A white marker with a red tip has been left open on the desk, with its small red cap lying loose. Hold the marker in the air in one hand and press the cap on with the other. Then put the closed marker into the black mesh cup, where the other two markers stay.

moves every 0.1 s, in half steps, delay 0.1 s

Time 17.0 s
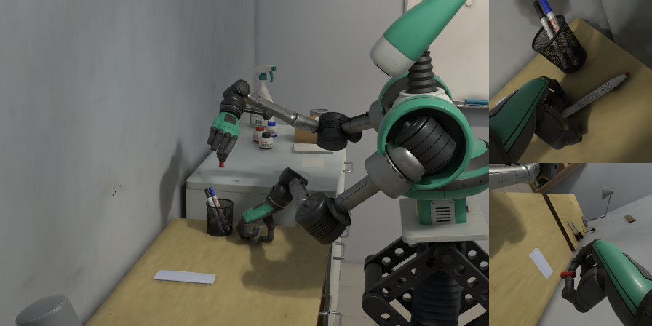C516 R483623695464591480511483402001t517534607i519555608m506545563r490543556l478542550e567616754 L510689712500600500598500479016t517475606i517431607m506457574r490460566l479461560e545636621

hold
hold
L500502500
L500506500e494492502
hold
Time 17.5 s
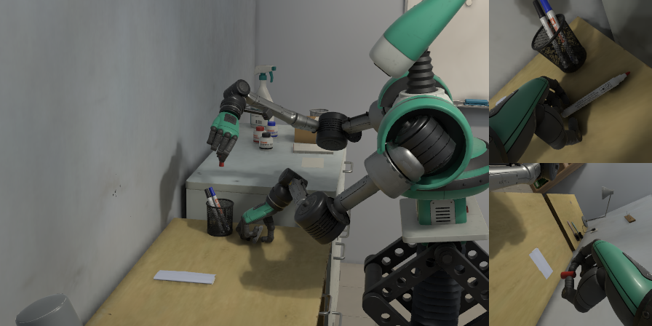C516 R483623695464591480511483402001t517534607i519555608m506545563r490543556l478542550e567616754 L510689712500600500598500479016t517475606i517431607m506457574r490460566l479461560e544635621

Li500500501
hold
hold
L500504500
L502508501e494494502
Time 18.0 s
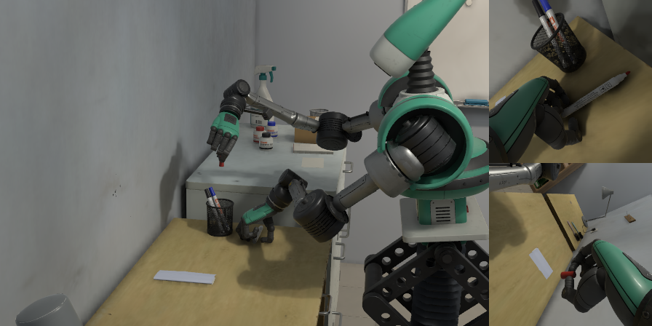C516 R483623695464591480511483402001t517534607i519555608m506545563r490543556l478542550e567616754 L510689712500600500598500479016t517475606i517432607m506457574r490460566l479461560e544635621

L502508501
L502508499500500500500
Li499499502
hold
Lt501498501i500502502
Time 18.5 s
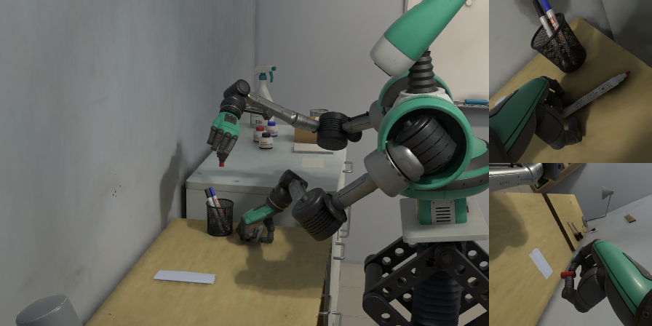C516 R483623695464591480511483402001t517534607i519555608m506545563r490543556l478542550e567616754 L510689712500600501598500480015t517474606i517432607m506457574r490460566l479461560e543634621

L501504502t501496501i501504501
L499502502e494490506
Lt500496500i500504500e493490504
L500502500500498500500i500504501
Lt500498500i500504501
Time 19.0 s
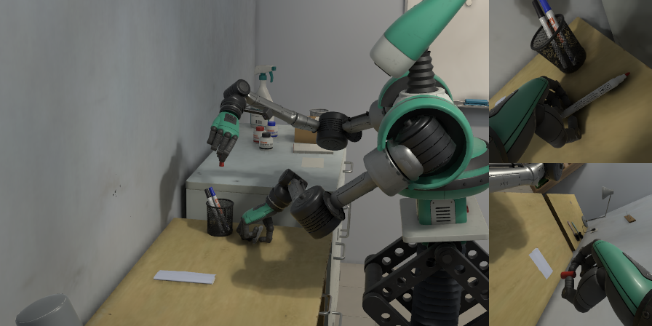C516 R483623695464591480511483402001t517534607i519555608m506545563r490543556l478542550e567616754 L510689712500600500598500480009t517471606i518436607m506457574r490460566l479461560e542632622

Lt500498500i500504500
Lt500497500i500505500
Lt500497500
Lt500497500
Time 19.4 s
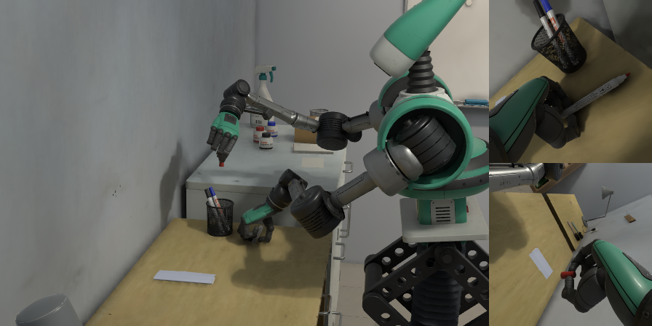C516 R483623695464591480511483402001t517534607i519555608m506545563r490543556l478542550e567616754 L510689712500600501598500480004t517468606i518441607m506457574r490460566l479461560e542632622

Lt500501500i500500501
Lt501493496i501508496m500500499r500500499l500500499
Lt502485491i503515491m500500497r500500497l500500497
Lt503481489i504517488r500504502l501500498
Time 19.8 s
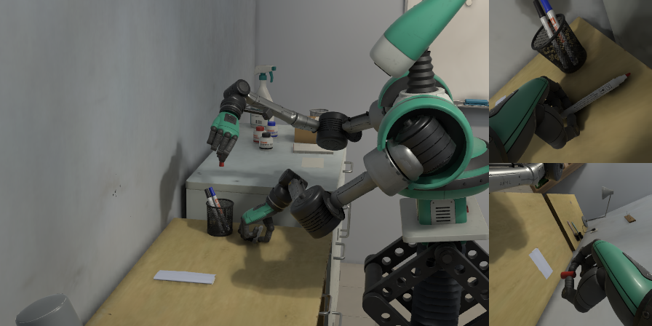C516 R483623695464591480511483402001t517534607i519555608m506545563r490543556l478542550e567616754 L510689712500600500598500480001t517466606i519443607m506457573r490460566l479461559e542632622

Lr499499508
Li503516490r499499509
Lr499498510
Lr499497509
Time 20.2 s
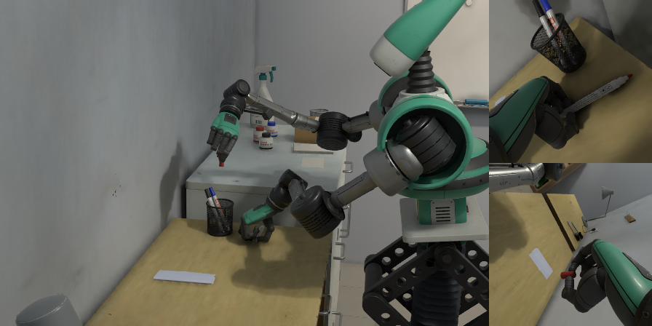C516 R483623695464591480511483402001t517534607i519555608m506545563r490543556l478542550e567616754 L510690712500600500598500480000t518464605i519443606m506457571r489460572l479461558e542632622

Lt502484491r499496509
Lr500495510
Lr500494509
Lr500495508
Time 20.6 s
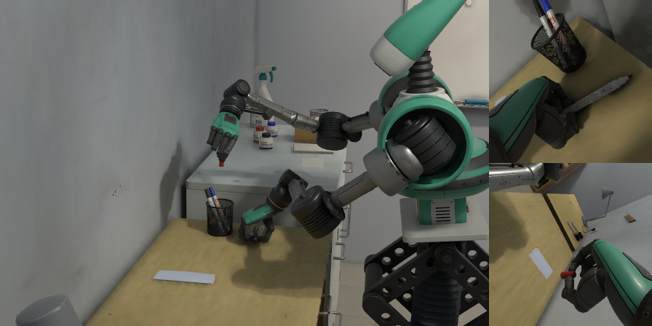C516 R483623695464591480511483402001t517534607i519555608m506545563r490543556l478542550e567616754 L510689712500600500598500480000t517464605i519443607m506457571r489456585l480461557e542632622

hold
hold
R502498520494502500500 L500496500
R502496539487504500500 L500488500e488486502
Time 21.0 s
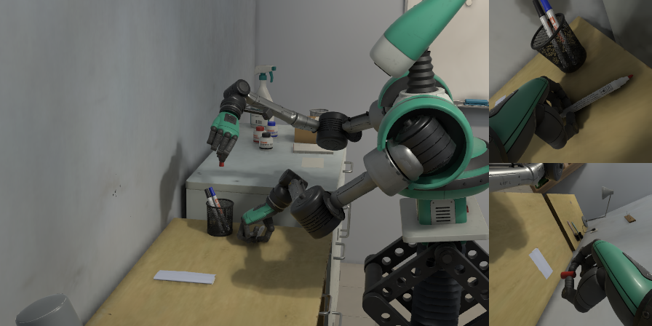C516 R483623695464591480511483402001t517534607i519555608m506545563r490543556l478542550e568616754 L510689712500600500598500480000t517464605i519443607m506457571r489452591l480461557e542632622

R504496553481506500500 L499478502e481480500
R504494555479508498500 L501470502e480480496
R505494557474510497500 L502458493508500498500e485494477
R504490560474510497500 L504444484516500497500e488504455
